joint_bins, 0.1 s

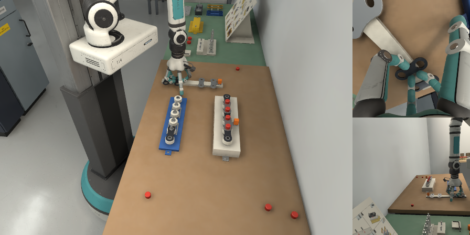R joints -55 38 138 2 4 -151, 239 258 861, 0 0 -100, -91 -41 0, 24, tips 0 -20 132, 106 -34 135, 11 16 132, -12 17 132, -106 -34 135. Torso joints 793. Base. Camera 805 -648 1620, -39 61 -69, 85 53 0

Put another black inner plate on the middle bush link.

128 128 128 128 128 128 15 128 128 128 127 128 129 128 128 128 128 128 128 129 128 129 128 128 128 128
